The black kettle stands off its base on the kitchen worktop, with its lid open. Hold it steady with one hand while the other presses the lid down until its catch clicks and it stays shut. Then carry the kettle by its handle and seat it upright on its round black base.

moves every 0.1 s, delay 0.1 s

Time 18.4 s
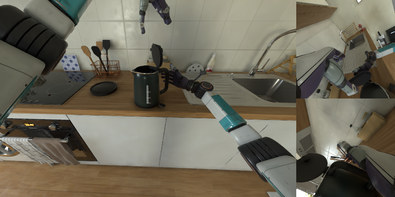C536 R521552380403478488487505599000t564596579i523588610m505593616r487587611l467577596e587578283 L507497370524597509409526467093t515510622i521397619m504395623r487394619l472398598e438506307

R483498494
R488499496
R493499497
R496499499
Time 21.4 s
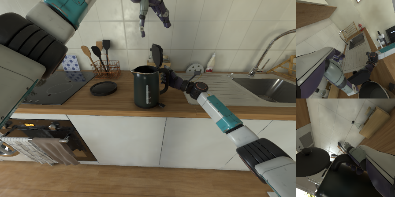C536 R514552378403479488487505599000t555600578i522544587m505540581r489537577l471551586e586579282 L507500370524597509409526466093t515510622i521397619m504395623r487394619l472398598e436509308

Rm500499496l500499499 L500516499
Rm500499496r500499496l500499499 L500516499
Ri500498496m500499496l500499499 L500517499
Rl500499499 L500517500
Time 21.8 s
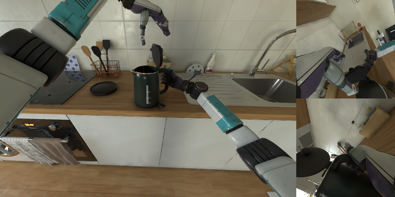C536 R514552378403479488487505599000t555600578i521544587m505539580r489536574l471549585e587579282 L507508370524597509409526467093t515510622i521397619m504395623r487394619l472398598e433515308

Rt499500500m500499495r500499496l500499499 L501516500
Ri500498496l500499499 L501516499
Rl500499499 L500516499
Rl501499499 L499515499e492507499
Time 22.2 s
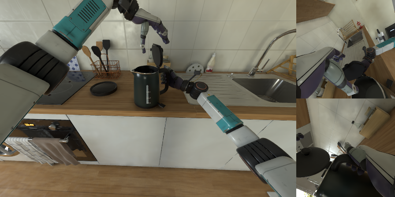C536 R514552378403479488487505599000t554600578i521543586m505538579r489535573l471548584e587579282 L507517370524597509409526467093t515510622i521397619m504395623r487394619l472398598e430522309

Ri500498496l501499499 L497513498e490506498
Rl500499499 L493510496e491508499
Rr500499496l500499499 L484505494e486508497
Rm500499495l500499499 L476501491e478506493
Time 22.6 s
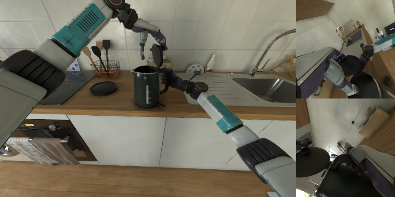C536 R514552378403479488487505599000t553600578i521543585m505538579r489535573l472547583e587579282 L505522369524597509409526467093t515510622i521397619m504395623r487394619l472398598e425526307

Ri500498496l500499499 L470501489
Rl500499499 L468505488
Rl500499498 L470511488
Ri500498496 L473515489
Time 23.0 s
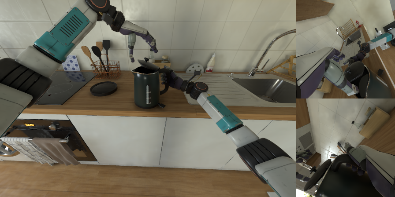C536 R514552378403479488487505599000t553600578i521542585m505538578r489534572l472546582e587579282 L493524365524597509409526466093t515510622i521397619m504395623r487394619l472398598e415529304

Rr500500496l500499498 L479517492
L485518494
Rl500499498 L491516496
L495513497
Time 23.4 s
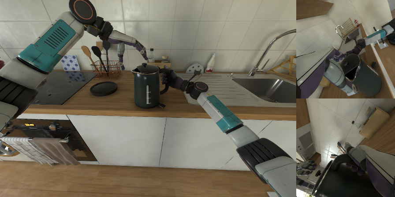C536 R514552378403479488487505599000t553600578i521542584m505537578r489534572l472545580e587579282 L483532362524597509409526466093t515510622i521397619m504395623r487394619l472398598e405537298

L497509498
Rl500499498 L499506499
L500505500m500503501
Lm500505501
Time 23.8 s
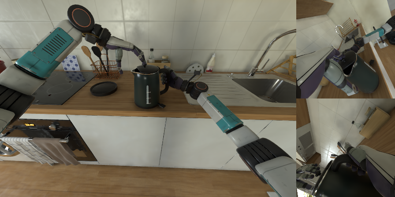C536 R514552378403479488487505599000t553600578i521542584m505537578r489534572l472544577e587579283 L482535361525596510410527467093t515510622i521397619m504391622r487394619l472398598e404538297

Rl500499498
Lm500506502
L501503500m500507502
Rl500499498 L501497500
L501489499m500508502
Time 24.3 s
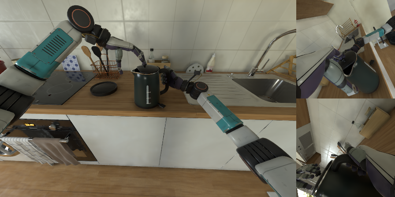C536 R514552378403479488487505599000t553600578i521542584m505537578r489534572l472543575e587579283 L482535361526596510410527467093t515510622i521397619m504392622r487394619l472398598e404538297

L500477498
R501497499i500498496l501499498 L499467494500498501500m500501500
R501493499 L498464486500494501500m500497499e494477497
R501488499 L496465477500491500500m500496499e487480492
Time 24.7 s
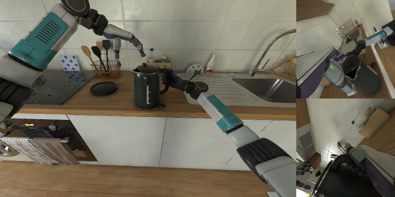C536 R514552378403479488487505599000t553600578i521541584m505537578r489534572l472541572e587579282 L481522358524597510411526463093t515510622i521397619m504398623r487394619l472398598e404530298

R501481499m500499495r500500496l500499498 L493467469500488500500
R500474499 L492469464500486500500
R499474498 L493471464500486500500
R499475498499500503500r500500496l500499498 L493473467500488500500
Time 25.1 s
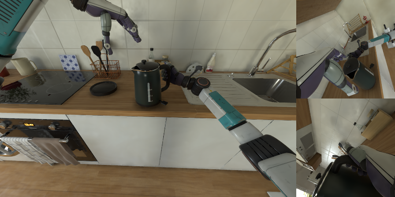C536 R514544378403479488487504599000t553600578i521541585m505537578r489534571l472540571e589575284 L478508344521597515420526446093t515510622i521397619m504395623r487394619l472398598e397522292

R500482499498500503500 L495480475500491500500
R500487499498500503500i500498494r500500496 L497487483500494500500
R499493499498500503500 L498494491500497500500
hold
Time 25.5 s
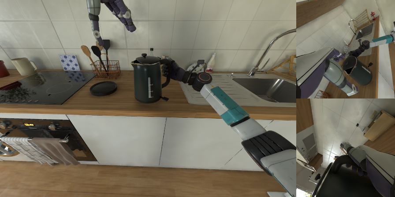C536 R514539378403478488487505599000t553600578i521541585m505536578r489533571l472539571e589573285 L476502336520597517426526438093t515510622i521397619m504395623r487394619l472398598e394518289

Rl500499498 L500499499
hold
R500496498498500503500r500500496
hold
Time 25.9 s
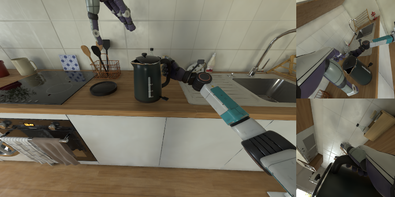C536 R514539378403478488487505599000t553600578i521540585m505536578r488533571l472539570e589573285 L476502337520597517426526438093t515510622i521397619m504395623r487394619l472398598e394518289

L500499497
Rm501500494
hold
L500499498
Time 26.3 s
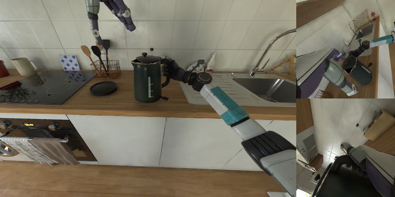C536 R514539378403477488487505599000t553600578i521540585m505536578r488533570l472538570e589574285 L476502336520597517426526438093t515510622i521397619m504395623r487394619l472398598e394518289

hold
hold
R495497500
R490497502498502502500e498496503
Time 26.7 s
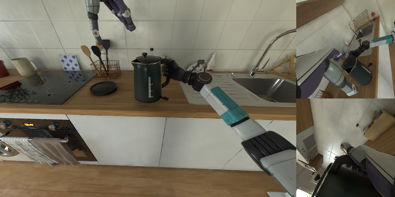C536 R513539378403477488487505599000t553600578i521540585m505536577r488533570l472538570e589574285 L476502336520597517426526438093t515510622i521397619m504395623r487394619l472398598e394518289

R483496505498503502500
R478496507499504503500m500500494
R470497509498505503500
R463498511498506502500r500500496
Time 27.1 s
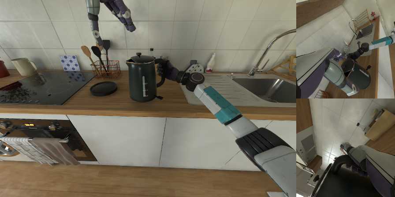C536 R504540382403477494492505600000t553600578i521540584m505536577r488533570l472538570e584573288 L476502336520597517426526438093t515510622i521397619m504395623r487394619l472398598e394518289

R457496513498508502500
R454497515498509503500
R452497516498508503500
R452497516498508502500
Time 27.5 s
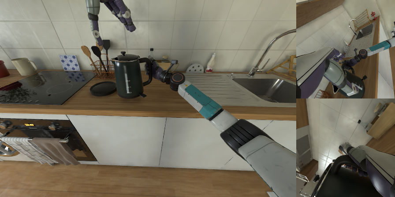C536 R484541389403477505503506600000t553600578i521540584m505536577r488532570l472538570e572569295 L476502336520597517426526438093t515510622i521397619m504395623r487394619l472398598e394518289

R452497516498509502500l500499498
R453497516498509503500
R453497517499509503500e456477515
R453497517499509502500
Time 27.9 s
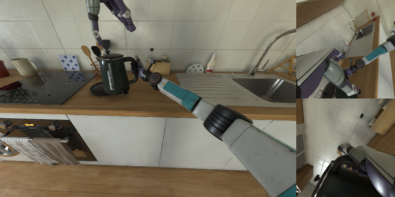C536 R462541397404476517516506599000t553600578i521540584m505536577r488532570l472537569e556559303 L476502336520597517426526438093t515510622i521397619m504395623r487394619l472398598e394518289

R456497515498509502500l500500498
R462496514498508503500e446486501
R468497512499506503500e448487497
R474497509499505502500e456484496
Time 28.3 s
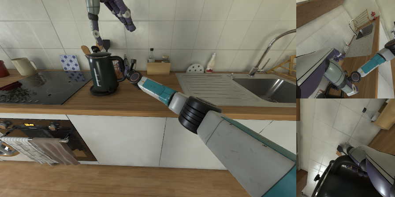C536 R445541403407476526526507596000t553600578i521540584m505536577r488532570l472537569e534553304 L476502336520597517426526438093t515510622i521397619m504395623r487394619l472398598e394518289

R482496506499504502500e466484496
R489495504
R496495502499502502500
hold
